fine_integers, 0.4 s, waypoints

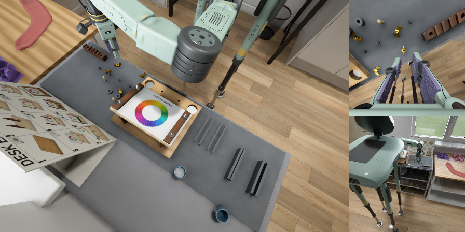R 541 -287 866, -1 0 -100, -47 -88 0, 26. Base. Camera 820 174 1375, -34 -18 -92, -57 82 5
54109,-28685,86630,-30479,7563,95,2558,0,0,0

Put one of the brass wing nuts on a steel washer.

53945,-28742,86747,-30457,7559,46,2559,1253,506,-1
